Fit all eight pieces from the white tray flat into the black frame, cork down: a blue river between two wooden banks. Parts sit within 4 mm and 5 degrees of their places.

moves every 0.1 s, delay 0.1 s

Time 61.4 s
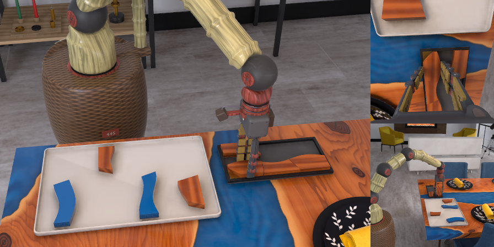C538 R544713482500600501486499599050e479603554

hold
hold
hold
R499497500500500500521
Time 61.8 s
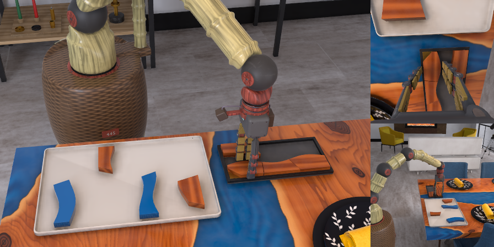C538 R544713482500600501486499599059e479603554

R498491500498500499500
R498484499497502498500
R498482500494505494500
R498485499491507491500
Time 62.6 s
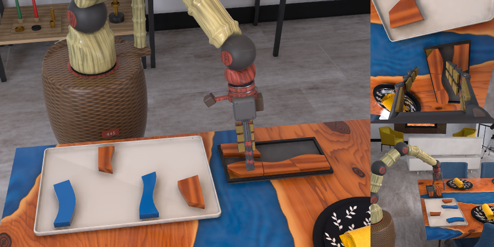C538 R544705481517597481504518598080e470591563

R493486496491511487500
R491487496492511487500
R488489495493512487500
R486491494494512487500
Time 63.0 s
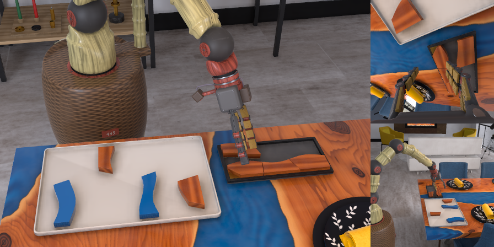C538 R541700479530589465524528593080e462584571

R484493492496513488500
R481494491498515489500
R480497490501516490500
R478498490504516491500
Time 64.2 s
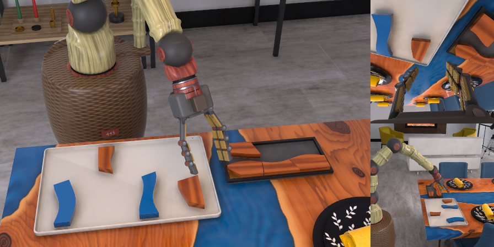C538 R517698467528585455585499553080e450581572

R485502494514512503500
R486502494514512504500
R487504496515511505500
R488505497515511505500
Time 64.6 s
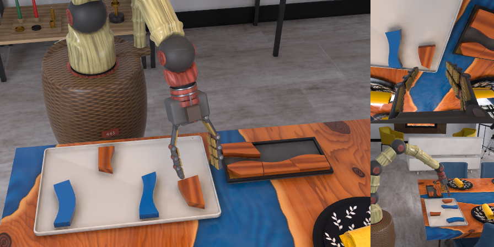C538 R511700464517594470593494536080e452583565

R490506497515510506500
R491506498514509506500
R494507499512508505500
R496506500510507505500
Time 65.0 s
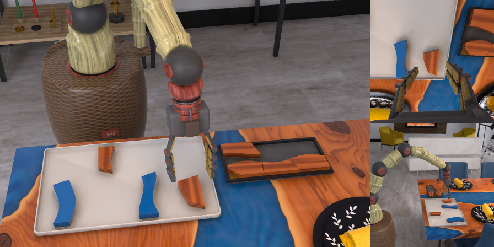C538 R507704463505600492598497519080e457591553

R497504501507506504500
R498502501505504503500
R499500501503502501500
R499499501
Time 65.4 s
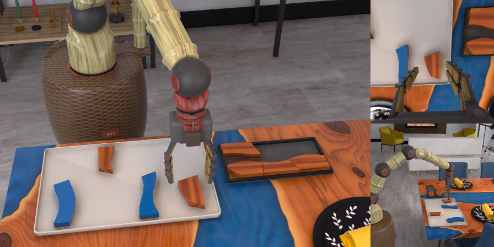C538 R506705463500600500599500513080e459595549

hold
hold
hold
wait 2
R500508501500500500489
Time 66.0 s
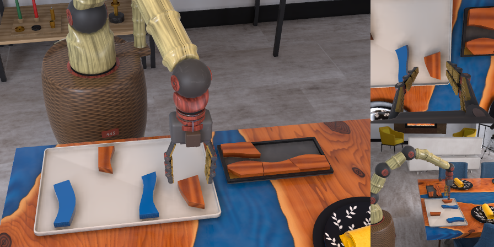C538 R506706463500600500599500513080e459595548

R500518502
R500520502
R500514501
R499506501
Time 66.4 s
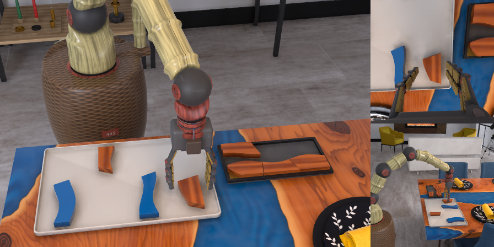C538 R507713463500600500599500513080e461598546

hold
hold
R499498501500500500471
hold
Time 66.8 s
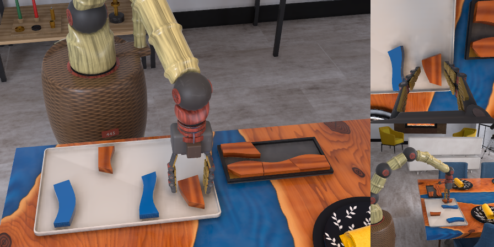C538 R507714463500600500599500513069e461598546

hold
hold
hold
hold
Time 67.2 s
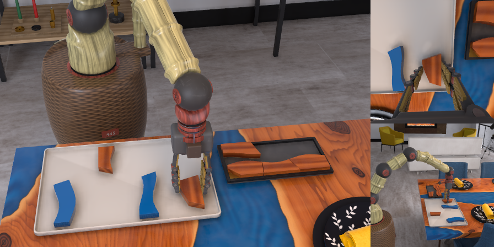C538 R507714463500600500599500513052e461598546

hold
hold
R498489500500499500500
R499480501500497500500
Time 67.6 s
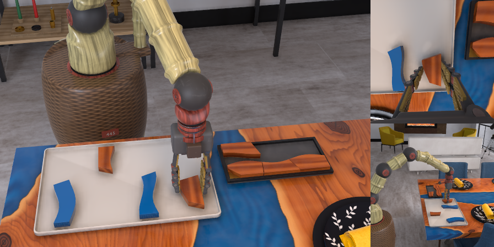C538 R507714463500600500599500513052e461598546

R501474502500493499500
R504476505500488500500
R511481509500484500500
R518486514500482500500
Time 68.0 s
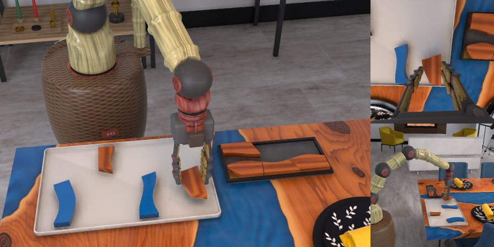C538 R508705464500600500597500523052e460595549

R522492517500482500500
R523496518500482500500
R523499518500482500500
R523499517500482499500
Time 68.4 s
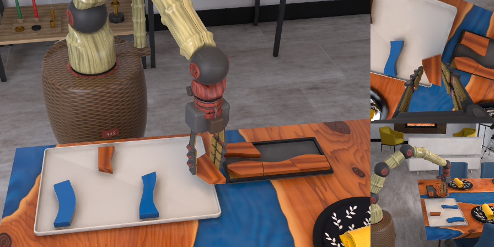C538 R517702471500600500588500548052e464593553

R523498518500482499500
R523498518500482500500
R523498518500482500500
R523498517501482499500
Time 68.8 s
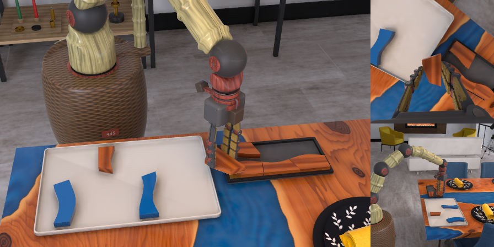C538 R529702479500600500569501573052e469593557

R523498517501482499500
R523498518500482499500
R523498519500482500500
R523497519500483500500
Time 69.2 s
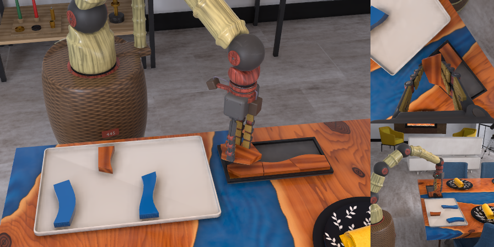C538 R538702485500600500550500587052e473594559

R523498517500483499500
R523498517500482499500
R523498518500482500500
R523499518500482500500
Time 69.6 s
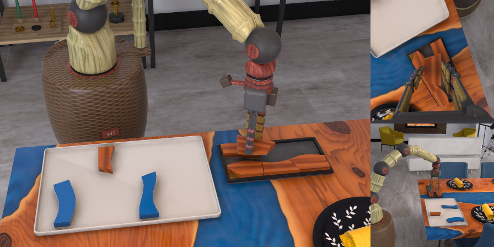C538 R550702494500600500522500598052e479595563

R522501517500483499500
R519502514500485499500
R515504512500487499500
R511506510500489499500
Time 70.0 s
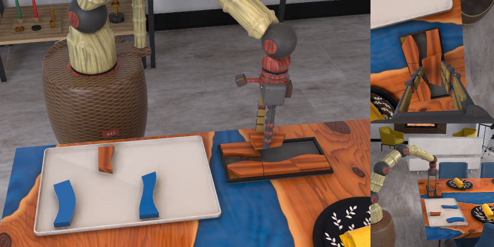C538 R558703500500600500500500600052e483597565

R507507507500491500500
R503506503500494500500
hold
hold
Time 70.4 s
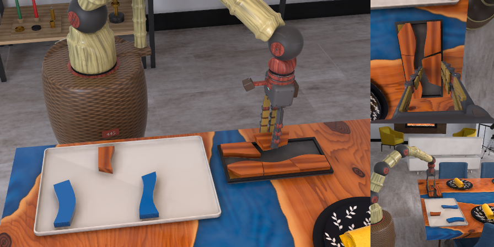C538 R562707503500600500486500599052e486599565

R498497501500500500500
hold
hold
hold
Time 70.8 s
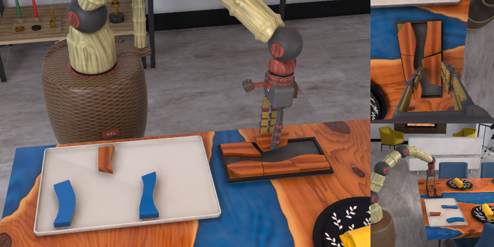C538 R562707503500600500486500599052e486599565

hold
R499499501
R500501501
R500504501
R499504501
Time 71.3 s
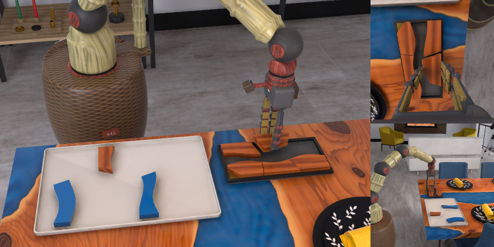C538 R562708503500600500486500599052e486599565

R499504501
R499503501
R498504501
R497503500
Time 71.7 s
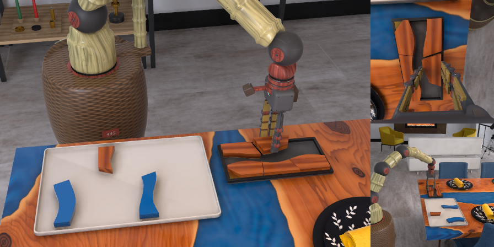C538 R562710503500600500486500599052e486600565

R497503500
R498503500
R497503502
R497502503
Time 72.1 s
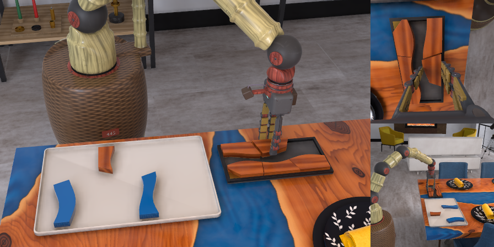C538 R562713503500600500486500599052e487601564

R497501503
R498500502
R499499501
hold
hold
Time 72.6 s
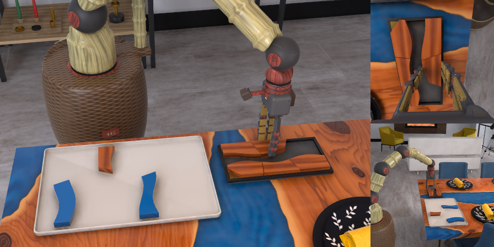C538 R561714504500600500486500599052e487601564

R499499501500500500510
R499499501500500500508
hold
hold
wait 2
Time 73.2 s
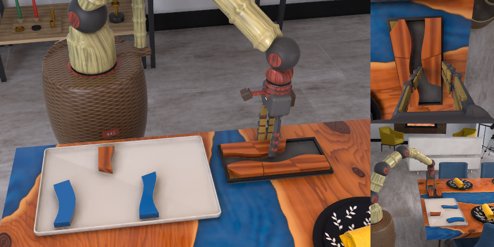C538 R561714504500600500486500599059e487601564

R498492500500500499504
R499484500499501498500
R499477500497503496500
R498475501495506493500
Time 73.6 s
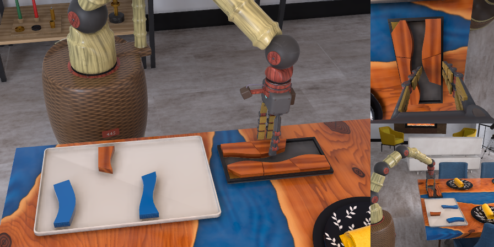C538 R561712504501600499486501599060e485599565

R494476500493508490500
R490475499492510488500
R485478498492510487500
R479482498492510487500
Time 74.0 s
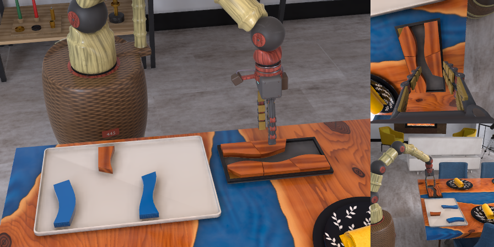C538 R559701503516598487501513599064e472586574

R474489497492511488500
R470494497493512488500
R468497497493512488500
R466497497494512488500
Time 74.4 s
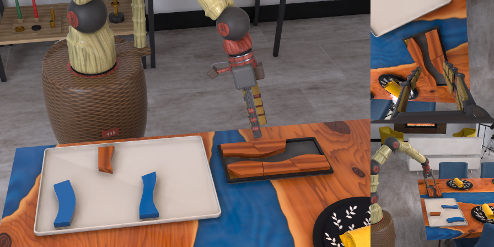C538 R549697502529592474518521596064e462580581

R462497496495513489500
R459498496497515490500
R456499496499516491500
R452499495501516493500
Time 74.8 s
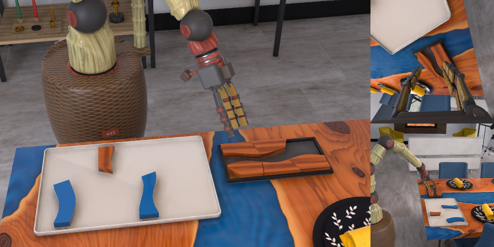C538 R534697500538584461541523588064e450576588

R450498495503517494500
R450498495504518495500
R449498495505518496500
R449499494505517497500
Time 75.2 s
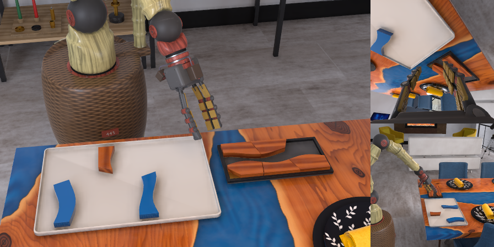C538 R513697498536581454564515576064e440573593

R449499494504518497500
R449499494504518497500
R450498495506517498500
R452498495509517499500
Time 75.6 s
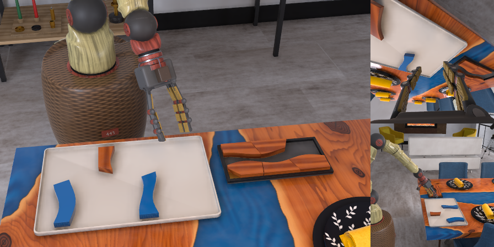C538 R492697496528583451582506558064e433571598

R455499495510516501500
R459499496512515502500
R462500497513514503500
R464499497514513504500
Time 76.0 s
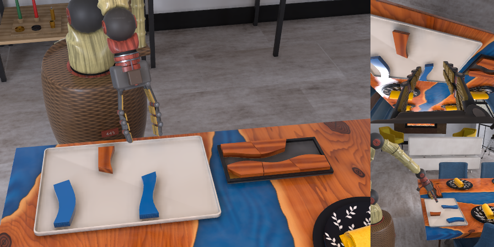C538 R474697494518589458593498537064e430570598

R466500497514512504500
R468500497514512504500
R470503498515511504500
R473506499515511503500
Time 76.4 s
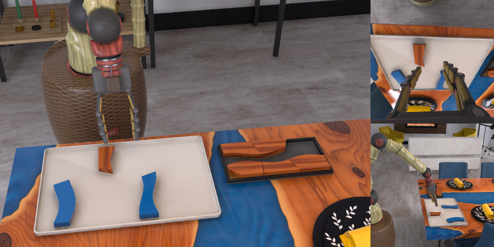C538 R460698492508596475598497519064e430570591

R478508499513510503500
R483510500511508503500
R489510500509506503500
R494509501507505502500
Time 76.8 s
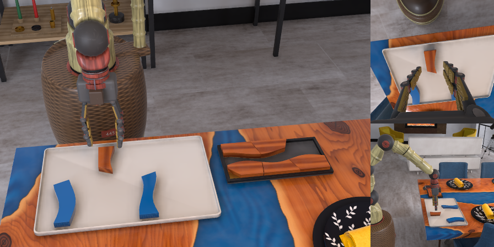C538 R450702492502600495600498503064e431573578

R498506501504503501500
R499502501
hold
hold
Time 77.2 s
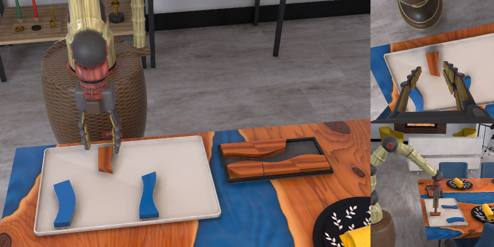C538 R449705492500600500600500500064e431574575

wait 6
R500499501
hold
hold
hold
R500509501500500500489
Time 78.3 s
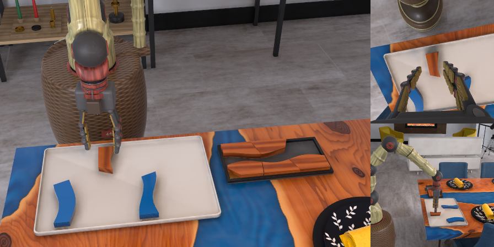C538 R449705492500600500600500500064e431575575

R501519501
R501521500
R500514500
R500507501
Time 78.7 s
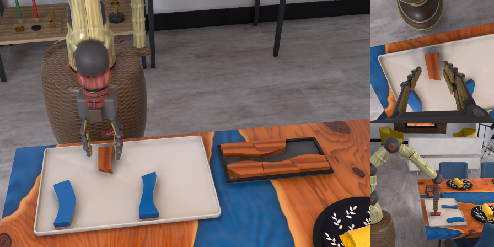C538 R449712492500600500600500500063e432577571

hold
hold
R499498501500500500470
R499499501
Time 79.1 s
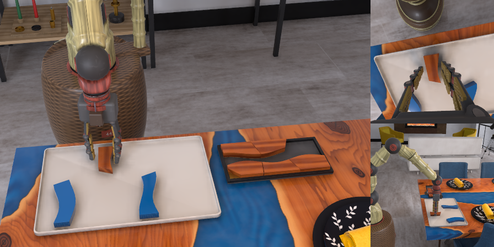C538 R449714492500600500600500500052e432577570

hold
hold
hold
hold
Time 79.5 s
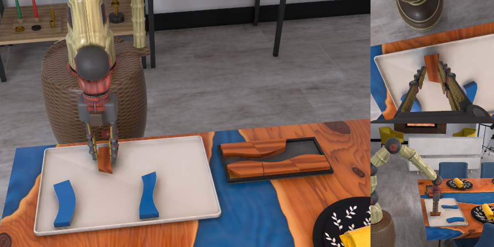C538 R449714492500600500600500500036e432577570

hold
hold
R500487501500501500500
R502476501500503500500
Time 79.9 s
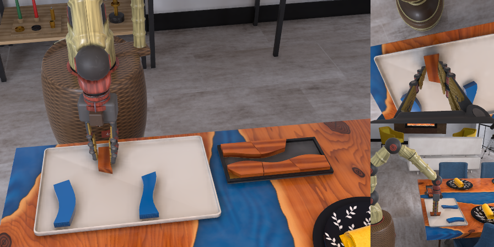C538 R449714492500600500600500500035e432577571

R513470502500508500500
R528473504500513500500
R543482505500516500500
R552494506500517500500
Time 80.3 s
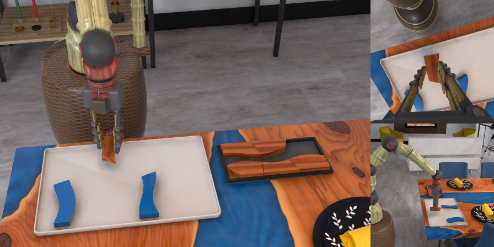C538 R455703493500600500599500488035e433574576

R555499506500517499500
R556499507500517499500
R555498507500518499500
R555498507500518499500
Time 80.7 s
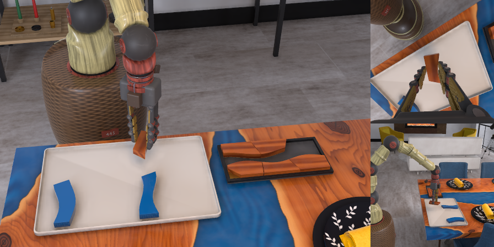C538 R479702495499600500593501464035e442576575

R555498507500517498500
R555499507500517498500
R555499506500518499500
R555499506500518499500
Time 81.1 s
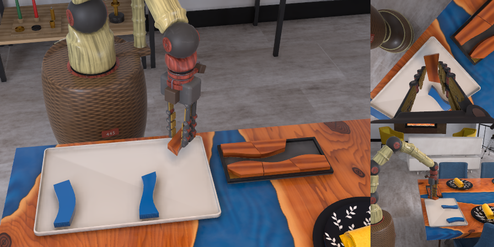C538 R506702499499600500578501438035e456580572

R555498507499517499500
R555498507499517499500
R555498507500518499500
R555499506500518498500
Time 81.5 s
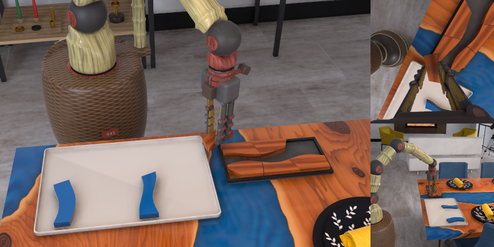C538 R527702501499600500562501422035e465584570

R555499506500517498500
R555498506500517499500
R555498507500518499500
R554498507499518499500
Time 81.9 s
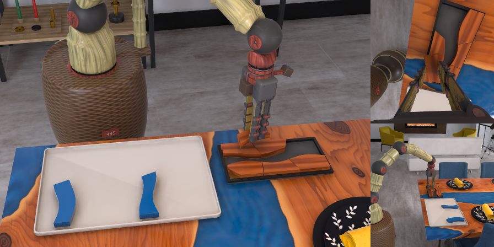C538 R555702504499600501537501407035e482595567

R552498507499517499500
R549500506500515499500
R542503505500513499500
R533506504500511499500
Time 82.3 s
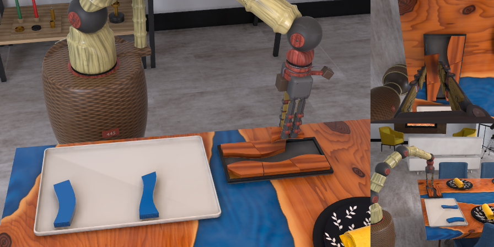C538 R575702507499600500515500401035e493604566

R521508503499509499500
R511509502499506499500
R504505502500503499500
R500500501
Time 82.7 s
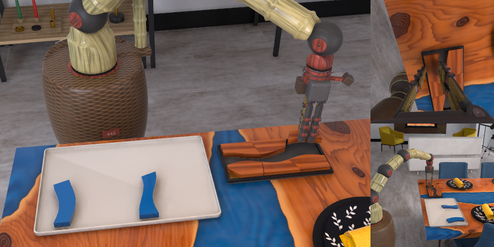C538 R586707508499600500502500400035e500612565

R498498500500500499500
hold
hold
hold
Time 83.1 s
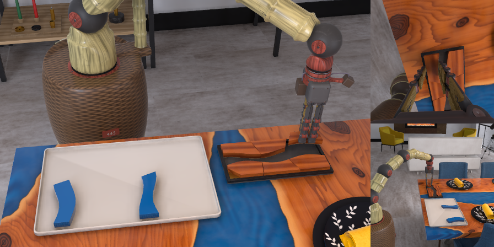C538 R586707508500600500501500400035e500612565

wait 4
R498497501
hold
hold
hold
R498499501
R497501501
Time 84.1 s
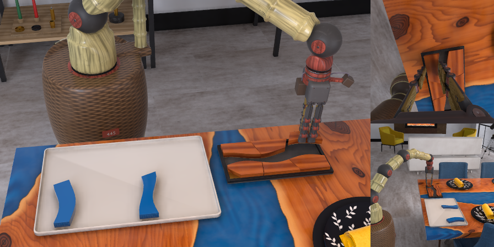C538 R586707508500600500501500400035e500612565

R496503502
R496503502
R497503501
R498503501
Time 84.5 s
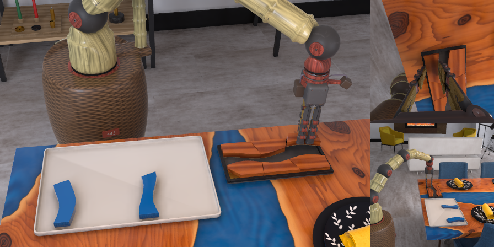C538 R585709508500600500501500400035e500612565

R498503501
R497503501
R497503501
R497503501
